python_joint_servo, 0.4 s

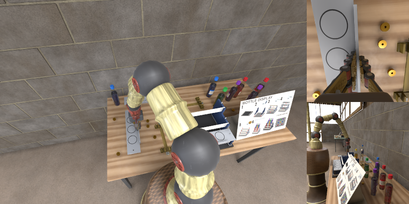R joints 0 17 45 92 -2 25 22, 538 -2 811, 1 -2 -100, -34 -94 2, 6. Torso joints 233. Base. Camera 47 154 1719, 55 -32 -77, -50 -87 0
arm.servo_j([-0.003, 0.296, 0.790, 1.604, -0.040, 0.440, 0.387])
arm.gripper.move(0.006)
torso.move(0.233)
base.move(0.000, 0.000, 0.000)

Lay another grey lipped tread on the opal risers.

arm.servo_j([0.044, 0.097, 0.705, 1.716, -0.023, 0.622, 0.378])
arm.gripper.move(0.000)
